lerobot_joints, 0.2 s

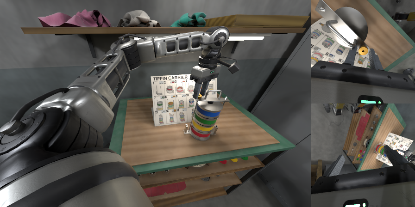R joints 144 89 -87 124 -35 103 -127, 222 -260 1267, 11 52 -85, -13 85 50, 110. L joints 107 42 -95 83 -78 98 -58, 500 234 1121, 0 0 -100, -99 17 0, 34. Torso joints 463. Base. Head 49 35. Camera 98 66 1352, 54 61 -58, 75 -66 0
{"right_j1.pos": 143.5, "right_j2.pos": 88.6, "right_j3.pos": -86.7, "right_j4.pos": 124.3, "right_j5.pos": -34.9, "right_j6.pos": 103.1, "right_j7.pos": -126.6, "right_grip.pos": 100, "left_j1.pos": 107.4, "left_j2.pos": 42.2, "left_j3.pos": -94.9, "left_j4.pos": 83.4, "left_j5.pos": -78.0, "left_j6.pos": 98.2, "left_j7.pos": -58.1, "left_grip.pos": 31, "t1.pos": 462.8, "forward.pos": 0.0, "left.pos": 0.0, "turn_left.pos": 0.0, "pan.pos": 48.6, "tilt.pos": 35.5}

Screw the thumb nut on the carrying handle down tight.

{"right_j1.pos": 143.5, "right_j2.pos": 88.7, "right_j3.pos": -86.7, "right_j4.pos": 124.4, "right_j5.pos": -34.9, "right_j6.pos": 103.0, "right_j7.pos": -126.7, "right_grip.pos": 100, "left_j1.pos": 108.8, "left_j2.pos": 42.1, "left_j3.pos": -97.1, "left_j4.pos": 83.4, "left_j5.pos": -76.8, "left_j6.pos": 97.1, "left_j7.pos": -33.8, "left_grip.pos": 36, "t1.pos": 463.1, "forward.pos": 0.0, "left.pos": 0.0, "turn_left.pos": 0.0, "pan.pos": 48.5, "tilt.pos": 35.5}
